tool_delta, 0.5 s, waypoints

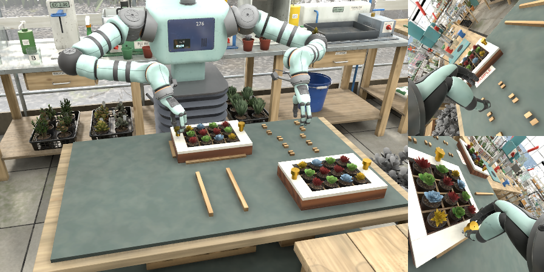R -91 602 1122, 0 100 0, 67 0 -74, 18, tips 13 22 105, 18 52 106, 3 52 106. L 324 567 1126, 0 100 0, -21 0 98, 50, tips 13 -8 104, 18 -71 106, 4 -71 105. Base. Camera 699, 0 49 87, 100 0 0

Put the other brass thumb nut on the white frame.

R501499502500500500485t501512497i499492498m501496499 L500500499500500500499t500501500i500500500m500500500 B501500500
